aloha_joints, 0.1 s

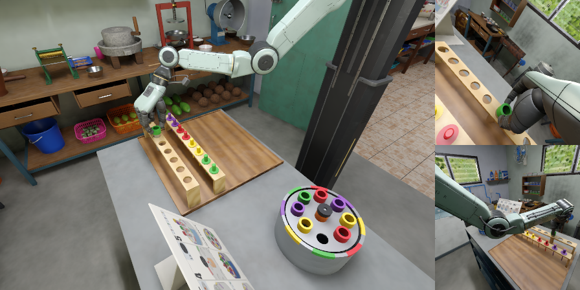R joints 19 36 63 25 -71 -43, 766 -131 147, 0 1 -100, 93 38 0, 16, tips 19 30 149, 21 78 150, 8 52 87, -13 49 77. Torso joints 818. Camera 840 594 648, -32 -69 -65, -90 43 0
[0.327, 0.627, 1.102, 0.432, -1.244, -0.747, 0.14, 0.019, 0.030, 0.149, 0.021, 0.078, 0.150, 0.008, 0.052, 0.087, -0.013, 0.049, 0.077, 0.818]

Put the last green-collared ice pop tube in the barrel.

[0.327, 0.644, 1.206, 0.417, -1.357, -0.696, 0.01, 0.020, 0.041, 0.146, 0.022, 0.067, 0.147, 0.008, 0.052, 0.083, -0.013, 0.049, 0.074, 0.818]
